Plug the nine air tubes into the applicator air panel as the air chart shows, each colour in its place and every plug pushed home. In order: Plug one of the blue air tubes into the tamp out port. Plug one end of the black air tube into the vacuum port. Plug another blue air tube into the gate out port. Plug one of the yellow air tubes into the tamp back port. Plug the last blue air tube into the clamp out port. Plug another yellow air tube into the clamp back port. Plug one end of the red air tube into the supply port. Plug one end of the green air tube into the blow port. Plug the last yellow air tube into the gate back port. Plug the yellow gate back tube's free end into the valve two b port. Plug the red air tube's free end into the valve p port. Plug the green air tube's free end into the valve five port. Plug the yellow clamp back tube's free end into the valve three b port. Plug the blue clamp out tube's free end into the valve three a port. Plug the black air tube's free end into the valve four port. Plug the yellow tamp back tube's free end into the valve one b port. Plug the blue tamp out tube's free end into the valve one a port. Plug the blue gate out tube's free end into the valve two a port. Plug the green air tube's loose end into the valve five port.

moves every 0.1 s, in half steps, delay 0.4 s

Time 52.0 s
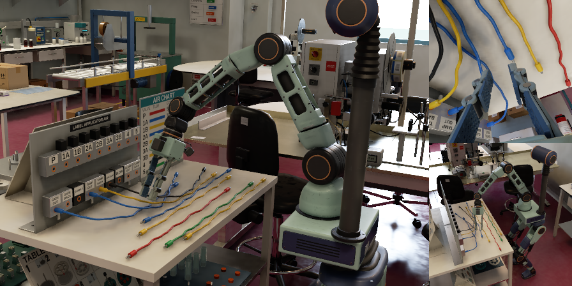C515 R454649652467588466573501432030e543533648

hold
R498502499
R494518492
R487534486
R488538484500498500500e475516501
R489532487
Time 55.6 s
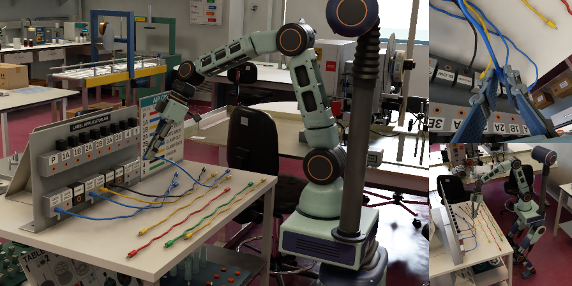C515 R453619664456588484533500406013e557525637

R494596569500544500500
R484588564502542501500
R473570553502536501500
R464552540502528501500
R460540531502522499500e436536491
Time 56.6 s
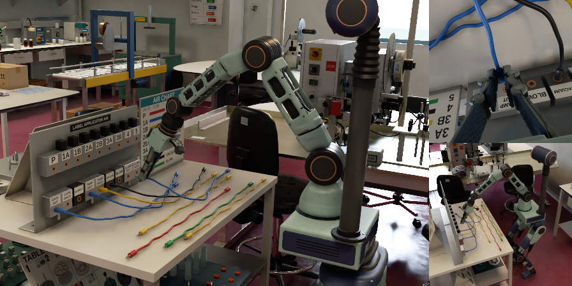C515 R444649698458588521454500411013e534536641

hold
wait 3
R493498504
R485496508
R483498510
R483500508
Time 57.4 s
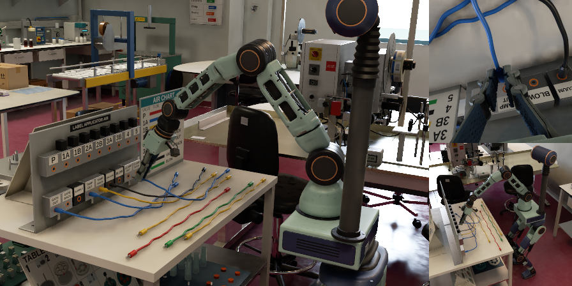C515 R442650700458588523452500412013e530539640

R483500510
R480498511
R478498513501502504500
R473500515504502507500
R475498514
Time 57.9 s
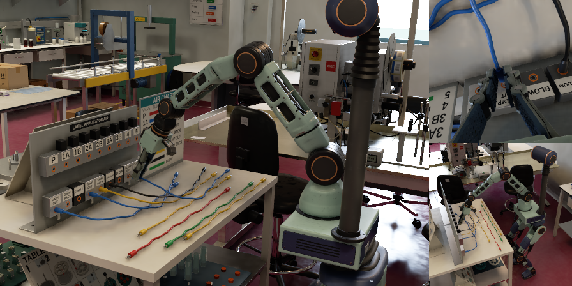C515 R439650701459588523452500412013e528540641

R475498516504500507500
R480498513
hold
R490498508502502501500
R497496503501502498500
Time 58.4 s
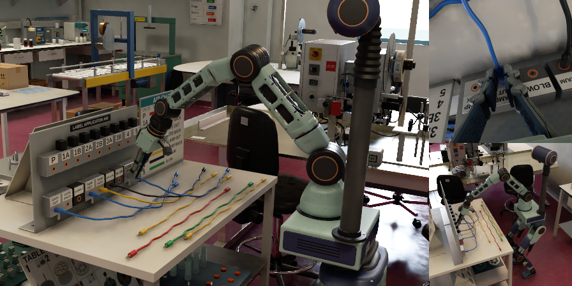C515 R436650703458588522452500412013e525543642

R501496502
R504498501
hold
hold
R504498501500500500513
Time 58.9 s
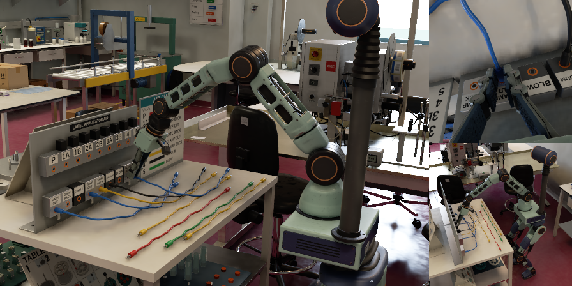C515 R434650703459588522452500412013e525543642

hold
R502498501
hold
R501496498500500500504
R510480492500494500500
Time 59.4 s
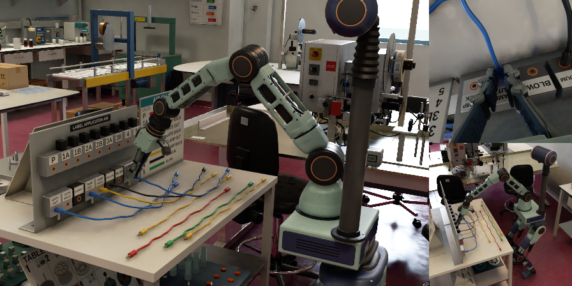C515 R435650703458588522452500412014e526543642

R519464482500486500500
R526462457501470498500
R527472431501456498500
R528482414498448499500
R525490407498446499500
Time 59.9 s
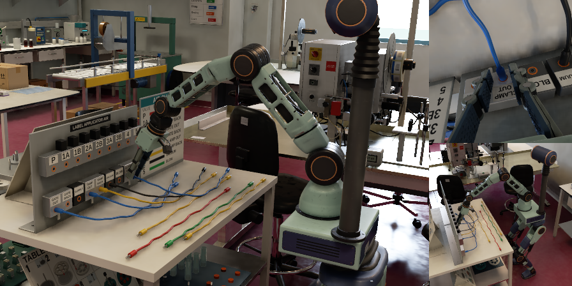C515 R436648703458588522454500411030e527541642

R522498406499444498500
R521504408499444498500
R523508409498444499500
R522508411498446499500
R523510407499444498500
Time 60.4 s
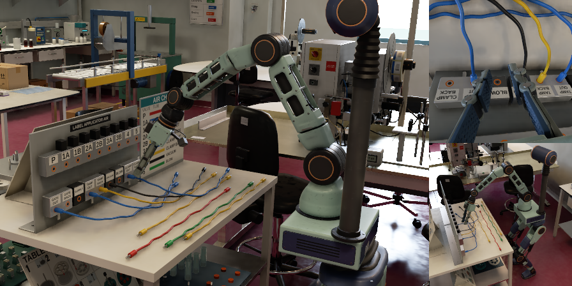C515 R443640684453588504491500400030e542533644

R523512409499446498500
R523516407498444499500
R523520409500444500500
R522532413500446500500
R523540417499450498500
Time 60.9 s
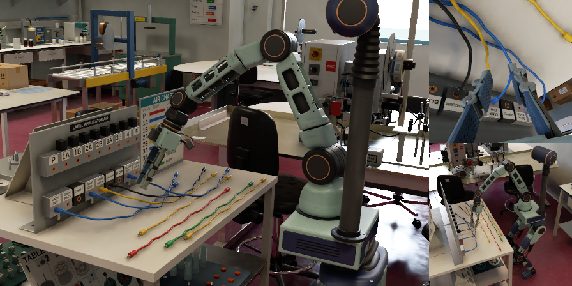C515 R448642659457588481542500409030e547531646

R518540434499458498500
R513532454500470500500
R506518477500486500500
R502508492498496499500
hold
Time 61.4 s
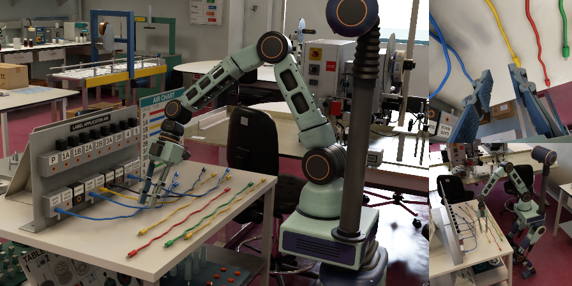C515 R454649635472588462580500441030e543533648

R499500502500500500500
hold
R501502498
R496516491
R490532483
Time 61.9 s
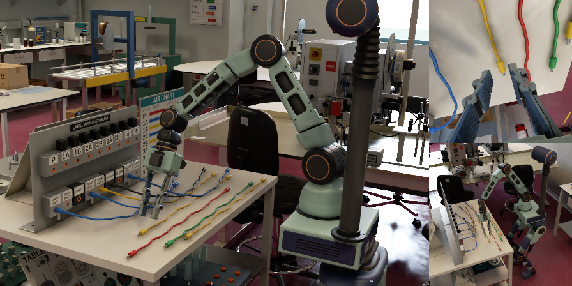C515 R456653629478588458588500452030e540536650

R490538483
R492534485
R493528488
R492524490
R496516493
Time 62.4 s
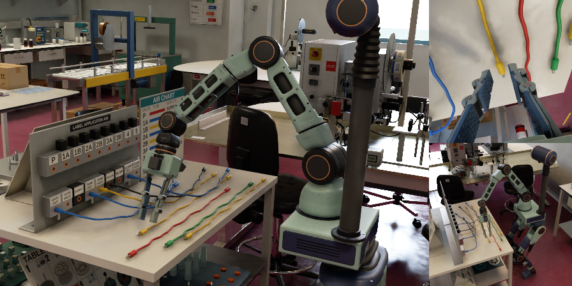C515 R455656627478588459588500453030e537537650

R499506498
R499506498500500500490
R499506498500500500490
R499506498500500500490
R498506499499500502474
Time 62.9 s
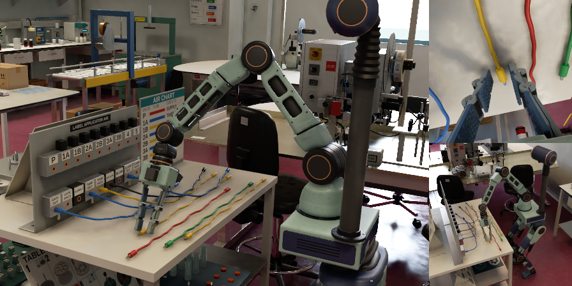C515 R453663624478588459588500453030e533540652

hold
hold
hold
hold
hold
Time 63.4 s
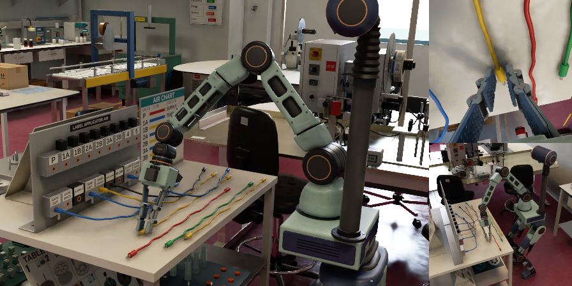C515 R453663623478588458588499453015e533541652

hold
R499482504502506501500
R500454506502514501500
R502422517500522500500
R502404532500528500500
R501398550498534499500
R500402562498538499500
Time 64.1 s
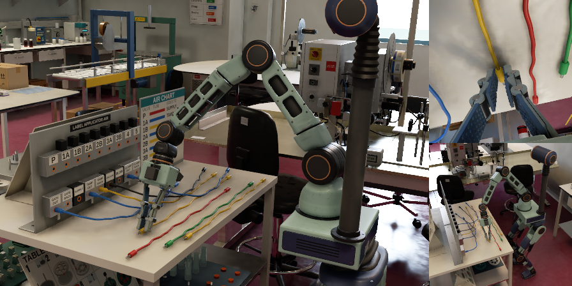C515 R453661624476588459587500450013e534540651

R496404569500540500500
R496406574500540500500
R498412576500540500500
R499422581500542500500
R499444593500546500500
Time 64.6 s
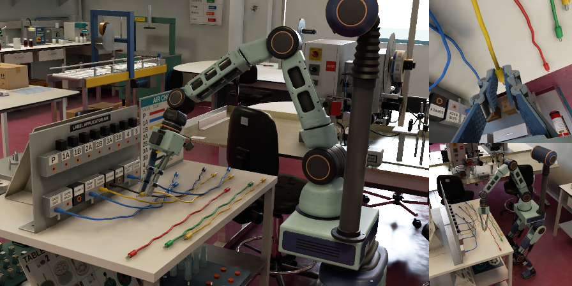C515 R453635636465588468567500426013e550528642

R503470604500550500500
R507508610500552500500
R508538606502548501500
R510560600502544501500
R511570596501542498500
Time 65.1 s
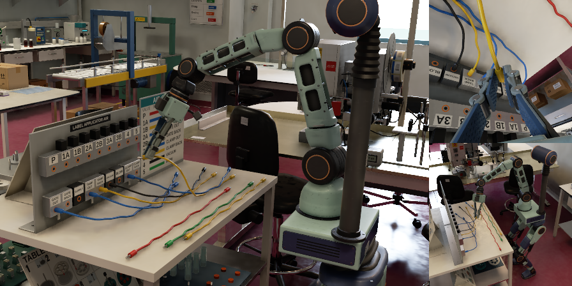C515 R453615659455588484532500405013e561524637

R510572592500538500500
R509572589502538501500
R501568585502538501500e451524520
R490562574502534501500
R475554560502530499500
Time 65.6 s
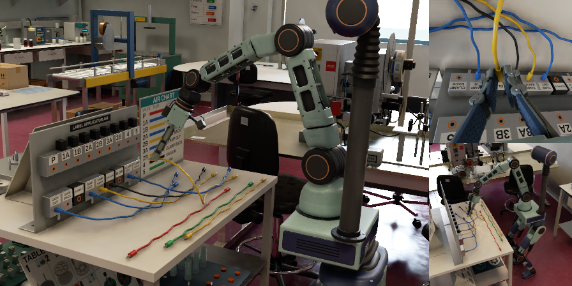C515 R456628687454588503490499400013e557526642

R465544544502524499500
R460532531502520501500
R461526522502514501500
R476514512502508501500
hold
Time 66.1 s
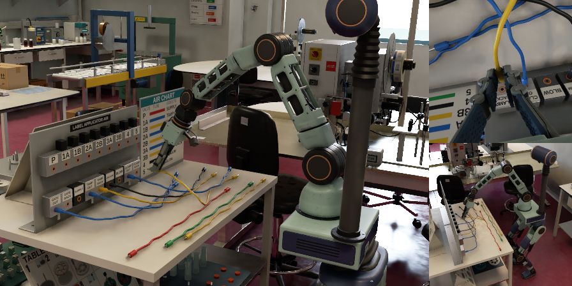C515 R454645707458589518460499408013e544533648

hold
hold
hold
hold
hold
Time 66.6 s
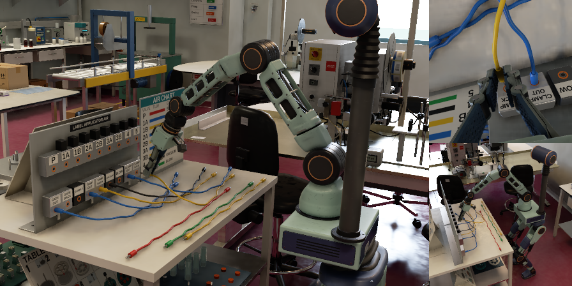C515 R448650711460589523451500413013e534539649

hold
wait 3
R493500504
R484498506
R483500508
R485500508
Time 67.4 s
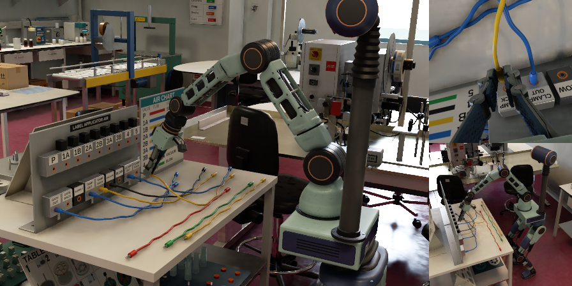C515 R448650711459589523452500413013e534539649

R483500510
R478500511
R475498514503500505500
R473500515
R477498515504500507500
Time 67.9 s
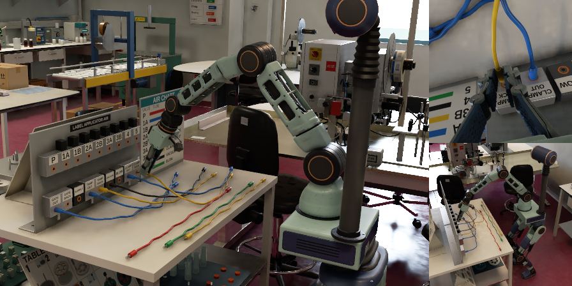C515 R444650713459589522452500413013e532541650

R475498516
hold
hold
R490496508503502503500
R497496503500502500500
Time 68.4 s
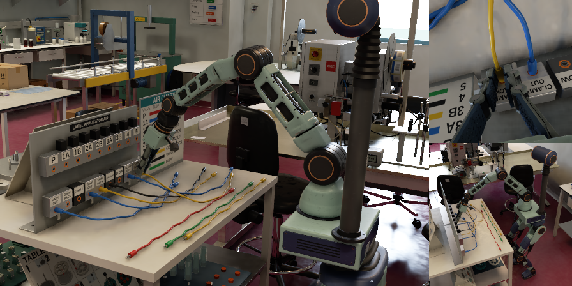C515 R440650715458588522452500412013e529543652

R501496502
R504498501
hold
hold
R504498501501500498513
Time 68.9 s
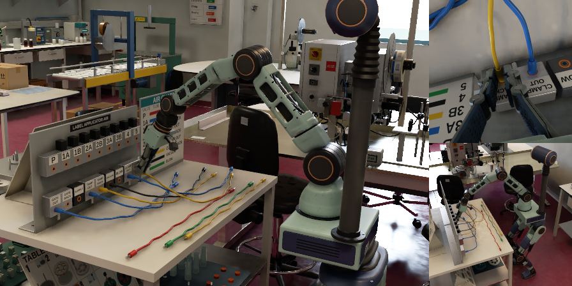C515 R440650715460589522452500412013e529543651

hold
hold
hold
R504488495500498500504
R513470489500494500500
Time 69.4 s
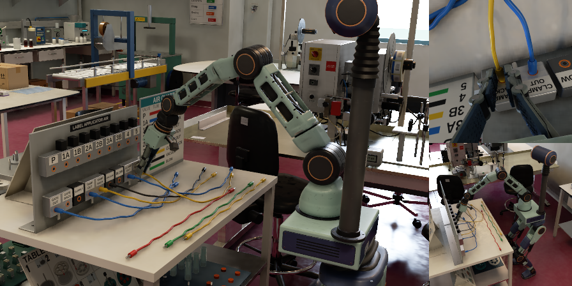C515 R441650715459589522452500412018e529543651

R520460464500484500500
R522466427500472500500
R515478398500462500500
R510488387498458499500
R509496384498456499500
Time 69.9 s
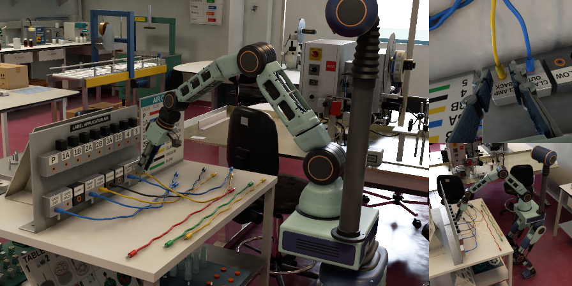C515 R443645713458588521455500411030e532541651

R508500380498454499500
R508502380499454498500
R508502380499454498500
R510504380498454499500
R509506382500456500500
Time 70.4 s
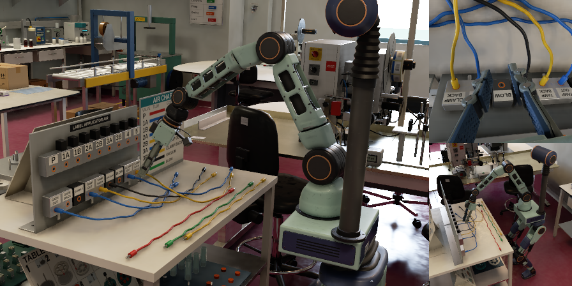C515 R446640685453588505490500401030e544532646

R508510382498456499500
R508510382498456499500
R509508382498454499500
R510508378498454499500
R510514380498456499500
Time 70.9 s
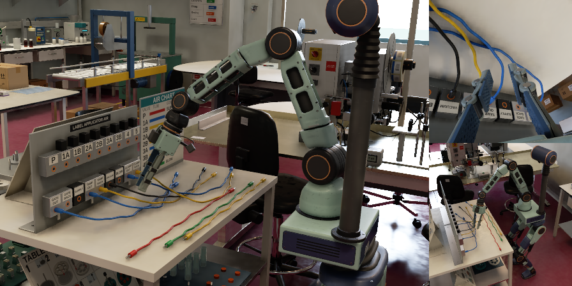C515 R448641652455588486532501405030e550529643

R509520382500456500500
R508526386500456500500
R507534390498458499500
R506536408498466499500
R507530429500474500500
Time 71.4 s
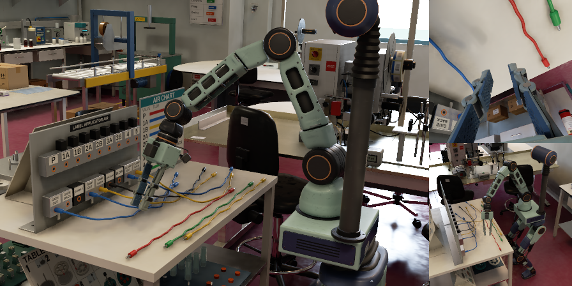C515 R451644619465588468568500426030e547530641

R505520460500484500500
R503510482
hold
R500498500
hold
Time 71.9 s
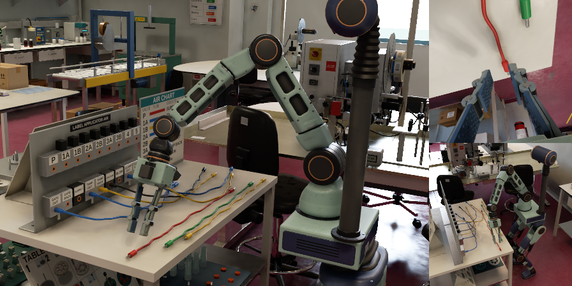C515 R452652595477588459587500452030e536535640

R497510495
R495526486
R495536480500502500500
R495534482
R495530486
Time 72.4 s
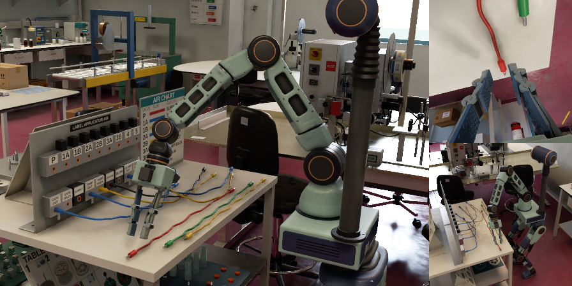C515 R452653594478588458588500453030e535536640

R492526490
R494520490
R497510495
hold
R499506498500500500470
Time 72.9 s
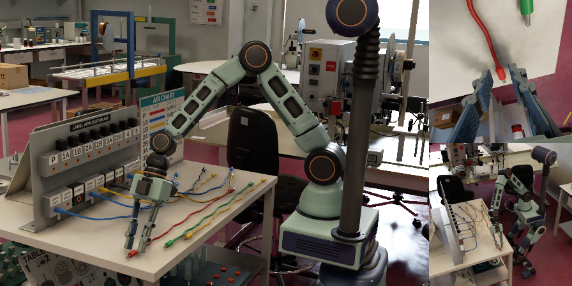C515 R451662589478588459588499452030e529540640

hold
hold
hold
hold
hold
hold
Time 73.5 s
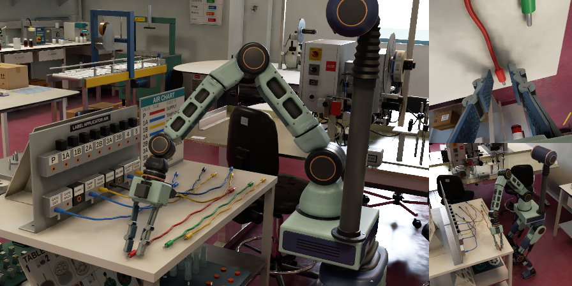C515 R451663588478588458588499452024e527541639

hold
R499480504499510502500
R498454508499524502500
R492434521500538500500
R482434535500548500500
R466452555500554500500
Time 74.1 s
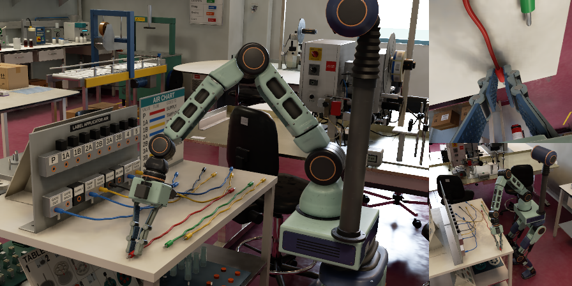C515 R451663588478588459587499451013e527541639

R456472571500554500500
R449484579500556500500
R449488579502556501500e498498460
R450486576501554502500e494502455
R450486577501556502500
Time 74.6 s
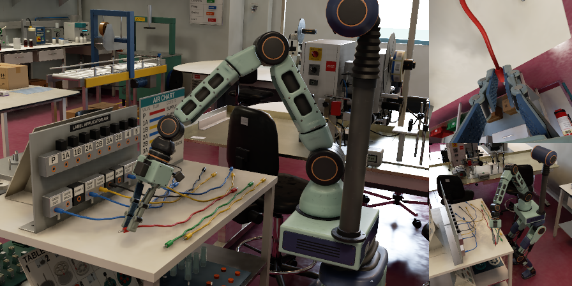C515 R445649598463588471561500421013e539532632

R451486580502556501500
R452488578502556501500
R448494575501556502500
R446500570501554502500
R443512557502548501500
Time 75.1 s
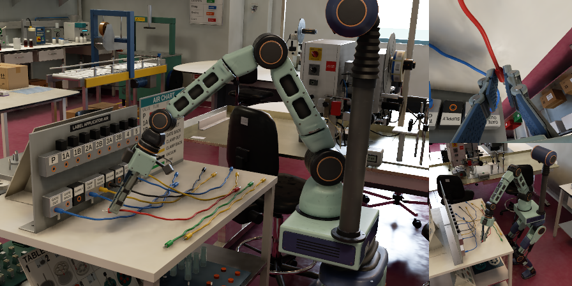C515 R432645620453588493513499401013e538532623

R445520543502542501500
R452524530501534502500
R461522520501526502500
R478516513499514502500
R493506502499504502500
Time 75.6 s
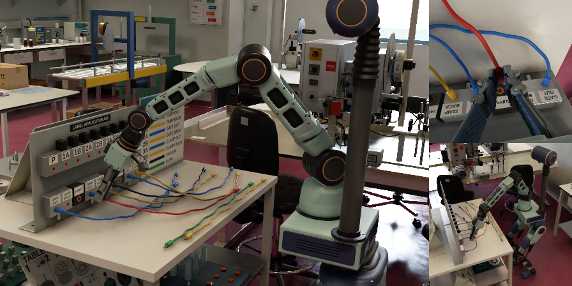C515 R418646638456588516466500406013e527540611

hold
hold
R493504504
R485504508
R483504508
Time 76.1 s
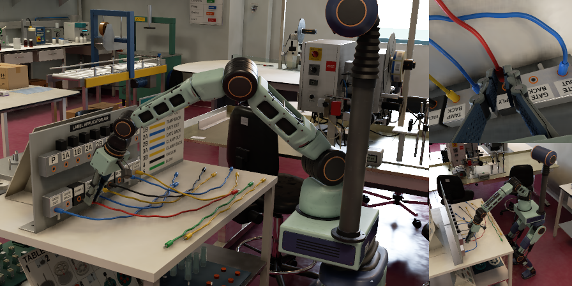C515 R411650642458588523451500413013e518550606

R483500508
R483500510
R478500513
R473500513501500502500
R468500518504500507500
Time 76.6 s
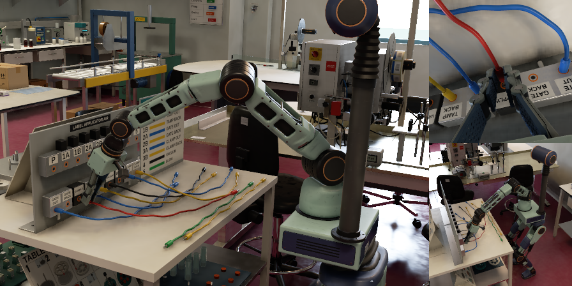C515 R408651644458588523451500413013e516551607

R471502517
R471502517504500507500
R471502515
R475502514
R487502509501502504500
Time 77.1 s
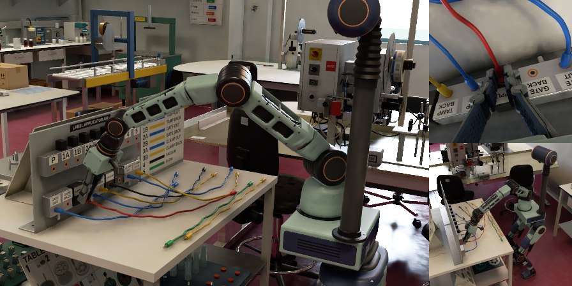C515 R405651645458588523452500412013e513554609

R495502505498502499500
R497502503
R501502502
hold
hold
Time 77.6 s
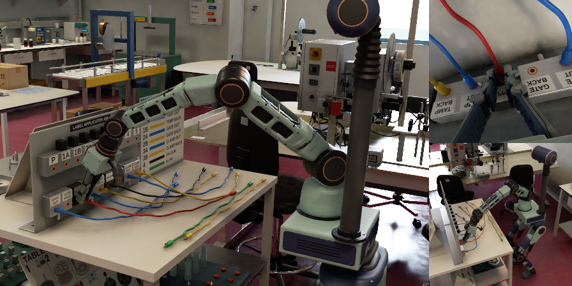C515 R404651646458588523452500412013e513555609

R501502502501502498513
hold
hold
R497500497
R499496496499498502504
